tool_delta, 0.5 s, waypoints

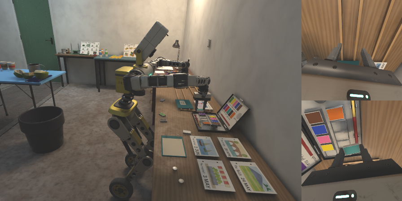R 373 522 1148, 0 100 0, -100 0 -4, 46. L 321 499 1575, 1 100 0, 98 -1 -20, 60. Base. Camera 596, 2 38 93, 100 -4 0

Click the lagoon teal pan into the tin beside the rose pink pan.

R530469529501500510490 L500500500500500500500 B500500500
